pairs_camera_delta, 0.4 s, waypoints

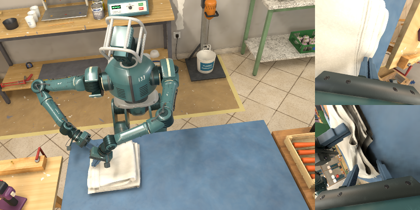R -347 253 1528, 80 58 16, -48 45 75, 52. L -344 320 1439, -52 64 57, -85 -30 -44, 2. Base. Camera 1289, -6 -70 -72

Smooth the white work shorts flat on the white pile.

R: position x=+13 y=-2 z=-6 rotation rx=+0.0 ry=+0.0 rz=-0.1 | L: position x=+0 y=+1 z=+1 rotation rx=+0.1 ry=+0.1 rz=-0.1 grip=+4 | base forward=+0 left=+0 turn_left=+0.0
